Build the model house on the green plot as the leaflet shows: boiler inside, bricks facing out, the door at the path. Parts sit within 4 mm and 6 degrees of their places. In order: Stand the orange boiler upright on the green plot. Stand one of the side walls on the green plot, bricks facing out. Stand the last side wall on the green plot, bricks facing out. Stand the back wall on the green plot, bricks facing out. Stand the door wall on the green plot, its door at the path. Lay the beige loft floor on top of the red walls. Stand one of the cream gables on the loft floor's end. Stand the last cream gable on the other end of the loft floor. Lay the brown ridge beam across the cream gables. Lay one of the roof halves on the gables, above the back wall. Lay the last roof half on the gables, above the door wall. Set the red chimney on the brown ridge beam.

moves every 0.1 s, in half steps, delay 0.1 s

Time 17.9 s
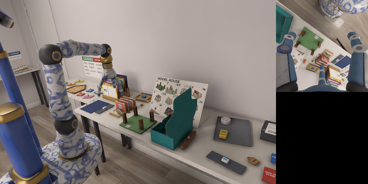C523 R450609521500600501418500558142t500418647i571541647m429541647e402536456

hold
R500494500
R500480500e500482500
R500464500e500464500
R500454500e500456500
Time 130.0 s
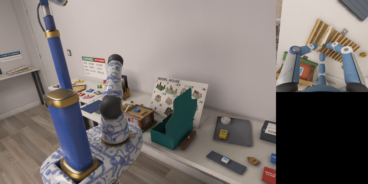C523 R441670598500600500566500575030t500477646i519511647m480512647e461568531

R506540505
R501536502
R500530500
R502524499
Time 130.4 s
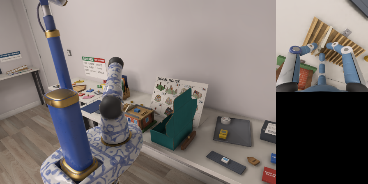C523 R442679599500600500566500575030t500477646i519511647m480512647e460573533

R500514500
hold
hold
Rt500502500i497498500m503498500
Rt500505500i495497500m505497500
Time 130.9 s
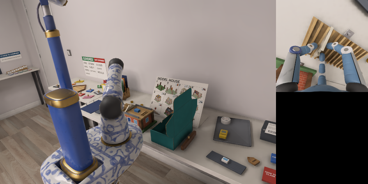C523 R442680599500600500566500575029t500477646i519511647m480512647e460574533

hold
Rt500505500i495497499m505497499
Rt500505500i495497499m505497499
Rt500505500i496497500m505497500
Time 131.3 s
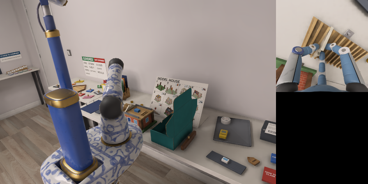C523 R442680599500600500566500575016t500483646i513508646m486508646e460574533

Rt500505500i496498500
Rt500501500i498499500
Rt500506497i493496496m507495496
Rt500512493i487491490m514491490
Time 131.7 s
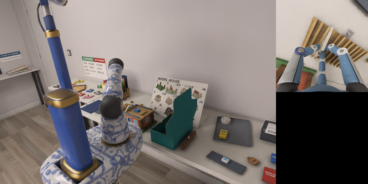C523 R442680599500600500566500575010t500486647i510507646m490507647e460574533

R502496499t500516491i482488487m518489487
R500482500i487489490m513490489
R500468500t500516491m512489491
R500466500i489489492
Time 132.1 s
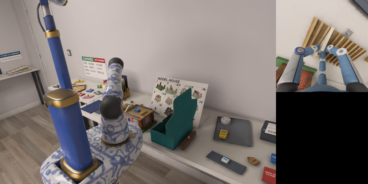C523 R442676599500600500566500575003t500487646i506506643m494506644e460572532

R500472500t500515492i486490490m514490490
R500486500
hold
hold
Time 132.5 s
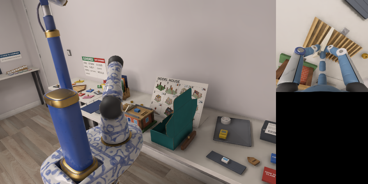C523 R442673599500600500566500575003t500487646i506506644m494506644e460570532

R502472499500508500500
R503442498500516500500
R508418491500528500500
R515408486500540500500
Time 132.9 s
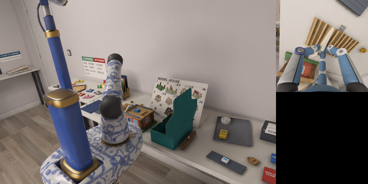C523 R443660597500600501577500563003t500487646i506506644m494506644e460563528

R527408472502544499500
R540416460502546499500
R551432447501546502500
R561448437501546502500
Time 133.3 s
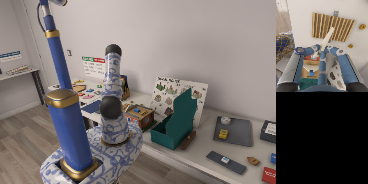C523 R450645590500600502593499538003t500487646i506506644m494506644e462547517

R567462433501546502500
R569472429498546501500e523448438
R572482426498546501500e523456440
R572488426500546500500
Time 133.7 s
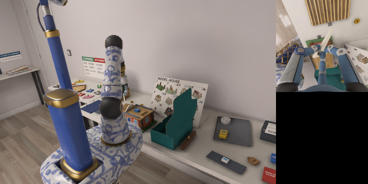C523 R467638572500600504600500500003t500487646i506506644m494506644e467535502

R571492425501546502500
R571496425501546502500
R572502426500546503500
R571506427498544501500
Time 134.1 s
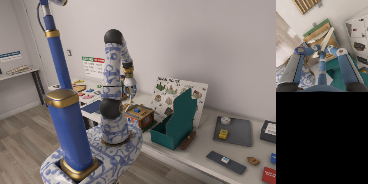C523 R480638558499600505595502469003t500487646i506506644m494506644e469529490

R571514427498544501500
R566524428501544502500
R554536442501540502500
R537544460500532500500
